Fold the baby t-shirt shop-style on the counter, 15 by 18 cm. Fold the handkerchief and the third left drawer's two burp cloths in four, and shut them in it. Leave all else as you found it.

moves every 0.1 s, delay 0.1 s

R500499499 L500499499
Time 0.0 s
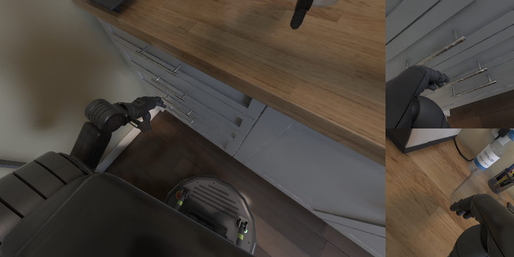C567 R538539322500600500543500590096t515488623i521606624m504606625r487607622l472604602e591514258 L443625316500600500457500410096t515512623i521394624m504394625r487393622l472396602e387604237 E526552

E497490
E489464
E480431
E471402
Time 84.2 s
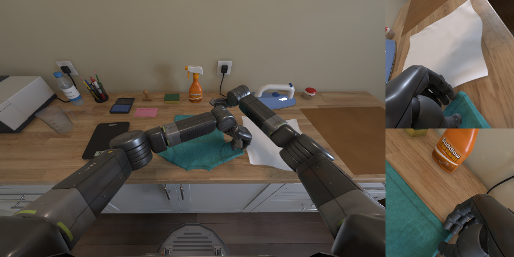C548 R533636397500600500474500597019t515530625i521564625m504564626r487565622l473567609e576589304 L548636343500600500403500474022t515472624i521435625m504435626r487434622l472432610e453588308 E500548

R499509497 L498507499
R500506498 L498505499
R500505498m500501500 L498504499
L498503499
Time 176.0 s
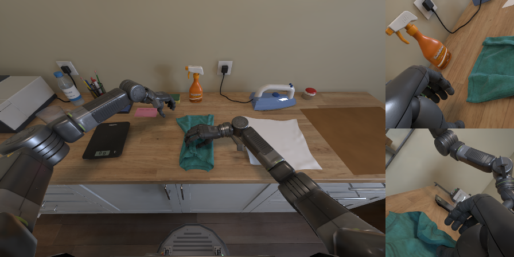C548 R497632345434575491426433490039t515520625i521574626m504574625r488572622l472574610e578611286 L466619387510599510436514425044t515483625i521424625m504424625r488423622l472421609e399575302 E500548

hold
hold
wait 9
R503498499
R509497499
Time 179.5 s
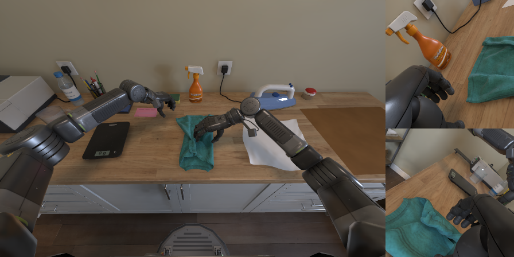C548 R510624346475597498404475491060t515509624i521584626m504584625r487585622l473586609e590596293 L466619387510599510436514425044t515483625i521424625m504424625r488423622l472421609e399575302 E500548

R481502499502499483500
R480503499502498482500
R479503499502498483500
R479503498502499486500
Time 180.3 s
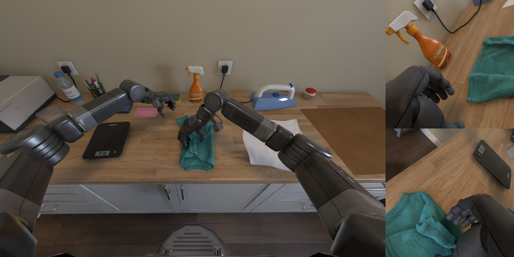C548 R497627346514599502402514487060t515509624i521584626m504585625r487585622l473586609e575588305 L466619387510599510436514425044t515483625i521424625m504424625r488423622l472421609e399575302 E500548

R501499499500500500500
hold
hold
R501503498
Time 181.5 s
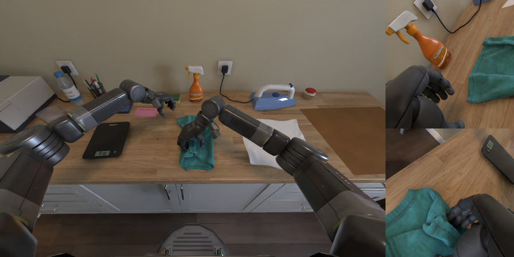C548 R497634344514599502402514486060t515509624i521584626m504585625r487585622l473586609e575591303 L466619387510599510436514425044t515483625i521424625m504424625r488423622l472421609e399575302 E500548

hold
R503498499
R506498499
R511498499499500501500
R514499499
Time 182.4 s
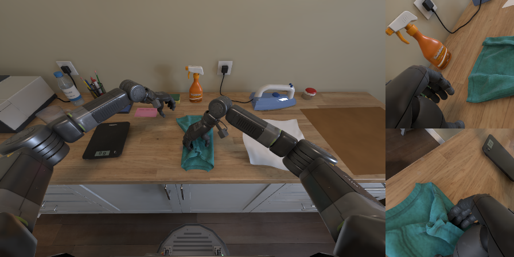C548 R505634344513599501402513486060t515509624i521584626m504585625r487585622l473586609e581591301 L466619387510599510436514425044t515483625i521424625m504424625r488423622l472421609e399575302 E500548

R518498500
R518498500
R517499499
R518499499
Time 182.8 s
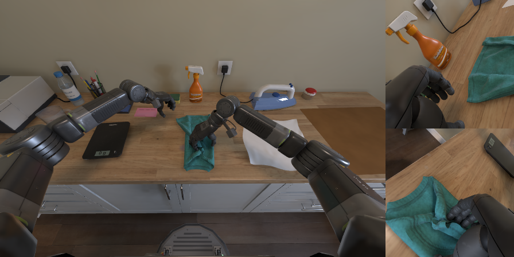C548 R512633344513599501402513486060t515509624i521584626m504585625r487585622l473586609e587590299 L466619387510599510436514425044t515483625i521424625m504424625r488423622l472421609e399575302 E500548

R518500500
R518500501
R517500500
R517499500
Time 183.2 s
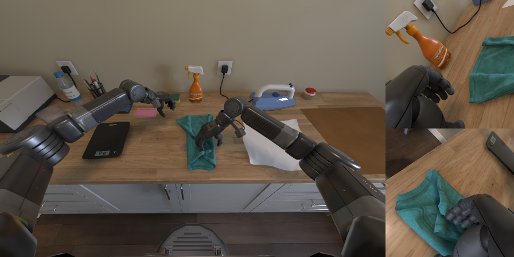C548 R519634345513599501402513486060t515509624i521584626m504585625r487585622l473586609e591590297 L466619387510599510436514425044t515483625i521424625m504424625r488423622l472421609e399575302 E500548

R517499501
R518499501
R517497500
R516495500
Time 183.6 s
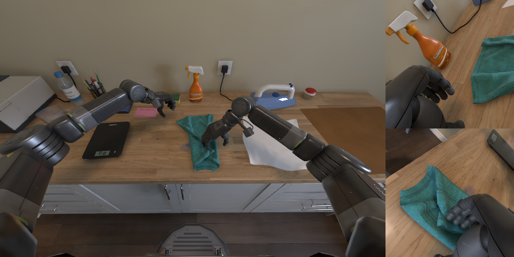C548 R525634345513599501402513486060t515509624i521584626m504585625r487585622l473586609e594589295 L466619387510599510436514425044t515483625i521424625m504424625r488423622l472421609e399575302 E500548

R514491500
R512488499
R510486499
R507487499
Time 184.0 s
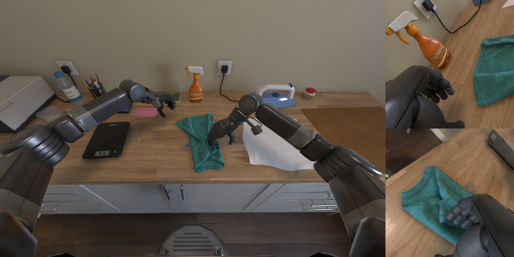C548 R531630345513599501402513486060t515509624i521584626m504585625r487585622l473586609e598587293 L466619387510599510436514425044t515483625i521424625m504424625r488423622l472421609e399575302 E500548

R505489500
R503491499
hold
hold
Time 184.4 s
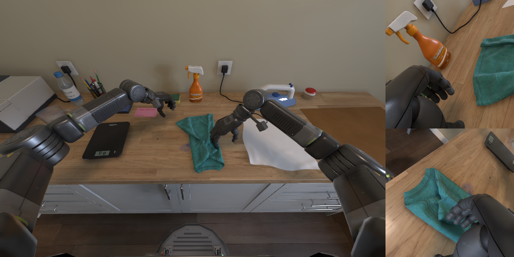C548 R533626345513599501402513486060t515509624i521584626m504585625r487585622l473586609e599586293 L466619387510599510436514425044t515483625i521424625m504424625r488423622l472421609e399575302 E500548

R500499499
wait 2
R497499497500503500500t500501500m500499500r500499500
R493499494500505501500
R488498491501508502500
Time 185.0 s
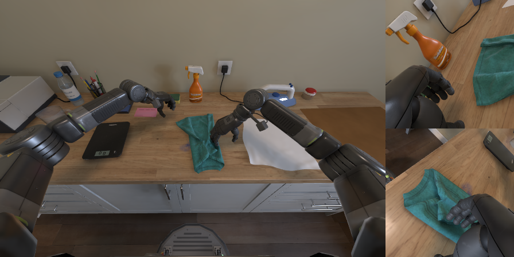C548 R532626345513599501401513489059t515510624i521584626m504584625r487584622l473586609e599586293 L466619387510599510436514425044t515483625i521424625m504424625r488423622l472421609e399575302 E500548

R485498488501510503500
R483498486501512504500
R481499485500513504500
R481500486500514504500e504505493
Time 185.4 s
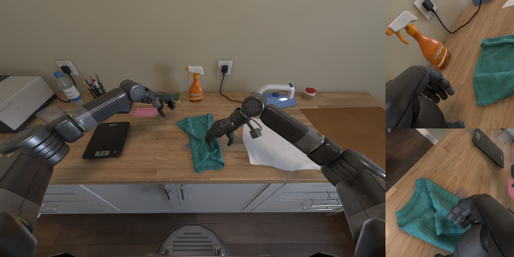C548 R525626340508600500400508505059t515510624i521584626m504584625r487584622l473586609e601589290 L466619387510599510436514425044t515483625i521424625m504424625r488423622l472421609e399575302 E500548

R481502486500514505500
R483508487501512505500
R485514487501511505500
R489515490501508504500
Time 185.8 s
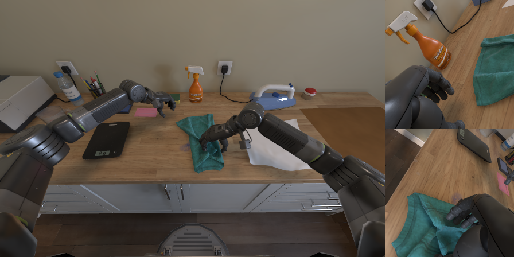C548 R518629335502600500403502523059t515510624i521584626m504584625r487584622l473586609e602592286 L466619387510599510436514425044t515483625i521424625m504424625r488423622l472421609e399575302 E500548

R492513493501506503500
R495507496501503502500
hold
hold
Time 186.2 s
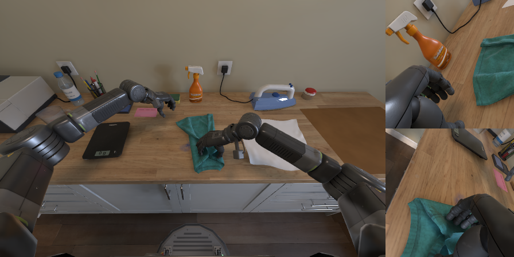C548 R515633333499600501404498528059t515510624i521584626m504584625r487584622l473586609e602595284 L466619387510599510436514425044t515483625i521424625m504424625r488423622l472421609e399575302 E500548

R501499499
hold
R500501499
R500506499
R500510498
R500510498
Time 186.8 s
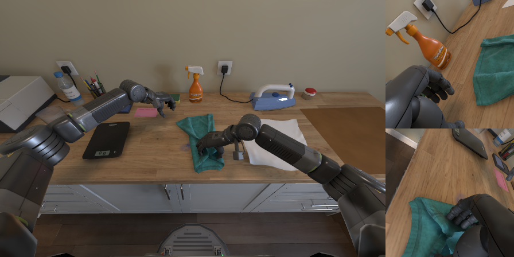C548 R516635333499600501404499528059t515510624i521584626m504584625r487584622l473586609e602596283 L466619387510599510436514425044t515483625i521424625m504424625r488423622l472421609e399575302 E500548

R500508498
R500505499
R500503499
hold
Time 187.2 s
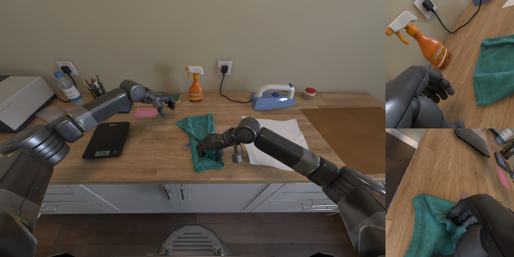C548 R515638333498600501404498528059t515510624i521584626m504583625r487584622l473586609e602597283 L466619387510599510436514425044t515483625i521424625m504424625r488423622l472421609e399575302 E500548

hold
hold
Rt500499500
Rm501501501
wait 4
Rt500494500i500505500m500508501r500506500l500505499
R499500498t500486500i500511500m500516500r500511500l499510497
R498500498499498500500t500479499i500516500m500523500r500514500l499513495
R497501498500497500500t500480497m500523498r500512500l500509496
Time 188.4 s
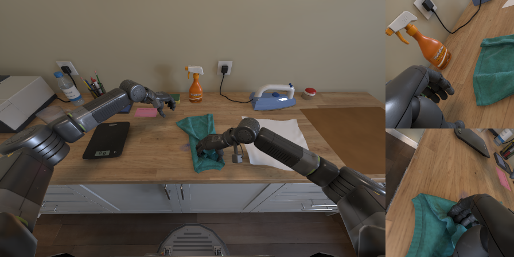C548 R515638333498600501404498527084t515497625i521595626m504596626r487595622l472596606e602597283 L466619387510599510436514425044t515483625i521424625m504424625r488423622l472421609e399575302 E500548

R497501499500497500500t500486496m500516498
R497500499500497499500m500509498l500502499
R496499499500496499500t500507503i500498501m500498501r500497500l500500501
R496500498500496500500t500519505i500493501m500491501r500496500l500497502
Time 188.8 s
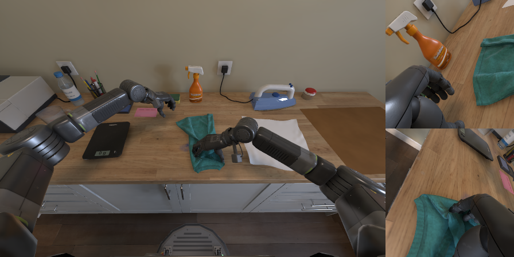C548 R514638333499600501403499523096t515485621i521601626m504611624r487601622l472601604e601597283 L466619387510599510436514425044t515483625i521424625m504424625r488423622l472421609e399575302 E500548

R496500498500496500500t500524506i500491502m500489502
R496501498500496500500t500519503i500493501
R496502498500496500500t501512502i500499500
R497502498500496500500
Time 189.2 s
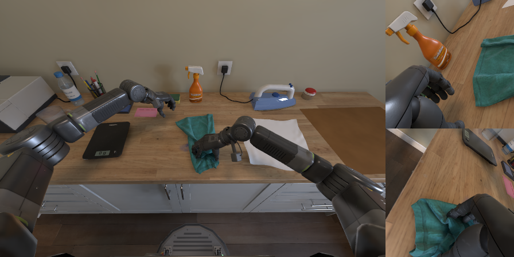C548 R512638333499600501402499518075t515505627i520589628m504600626r487598622l472598606e599597285 L466619387510599510436514425044t515483625i521424625m504424625r488423622l472421609e399575302 E500548

R497502498t501503500
R498501498499498500500t500502500i501505499m500501500
R498501498t500501500
R499501498500499501500t500499500i501506499r500499500
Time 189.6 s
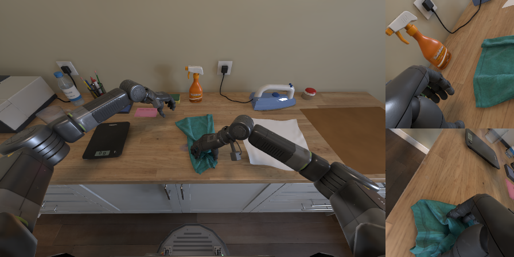C548 R511637333499600500401499514074t515506627i521589628m504599626r487598622l472598606e598597286 L466619387510599510436514425044t515483625i521424625m504424625r488423622l472421609e399575302 E500548

Rt500498500
Rt500498499i500506498m500502499
Rt501499500i500504499m500501500
Rt501502500i500502499
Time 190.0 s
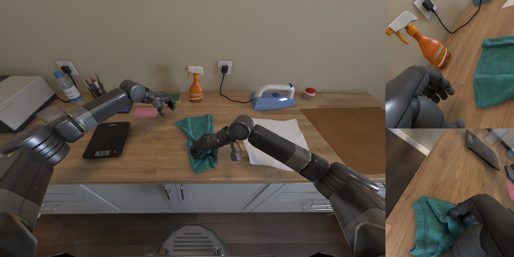C548 R511637332498600501401498514078t514503627i521592628m504601626r487597622l472598606e598597286 L466619387510599510436514425044t515483625i521424625m504424625r488423622l472421609e399575302 E500548

R501500499t501500500i500503499
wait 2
Rt500499500
R500499499t500497500i500505499m500501500
R500497499i500506498
R501494499t501499500i500504499
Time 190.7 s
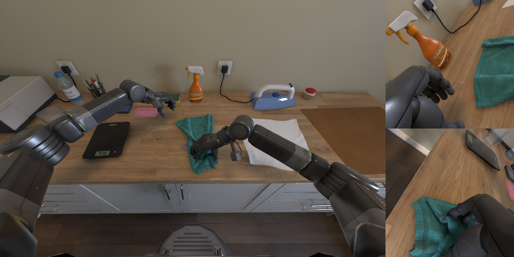C548 R511637332498600500401498514081t515501626i521593628m504601626r487597622l472598606e598597286 L466619387510599510436514425044t515483625i521424625m504424625r488423622l472421609e399575302 E500548

R501490499t501505500i500501499m500499499
R501487499t501513501i500497500m500497500
R500485499t500512501m500497500
R500485499t500486498i501511498m500501500r500505500l500503498
